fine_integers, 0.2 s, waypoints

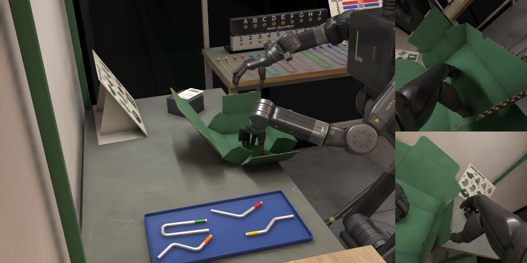R 464 -156 1028, 30 -6 -95, 94 -16 30, 72, tips 16 3 124, 21 89 125, 4 90 125, -13 90 122, -27 91 108. L 500 44 865, 2 -3 -100, 3 100 -3, 96, tips 16 13 122, 21 -106 124, 4 -107 125, -13 -107 121, -28 -103 103. Base. Camera 959 1402 1646, -17 -88 -44, -98 21 -6
46368,-15592,102761,22088,18626,2848,7157,1551,284,12426,2086,8931,12519,411,8952,12529,-1261,8966,12186,-2741,9132,10848,49970,4446,86457,538,31178,-478,9600,1558,1283,12184,2109,-10551,12428,392,-10721,12496,-1261,-10717,12149,-2801,-10305,10298,0,0,0

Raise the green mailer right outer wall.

46931,-16159,104172,21669,20318,2147,7082,1551,384,12426,2139,8999,12523,415,8969,12510,-1259,8979,12187,-2745,9147,10854,49634,4552,84912,744,31337,-389,8891,1190,634,12291,2105,-10564,12424,606,-10145,12683,-1255,-10643,12154,-2826,-10431,10203,-13,-5,-1
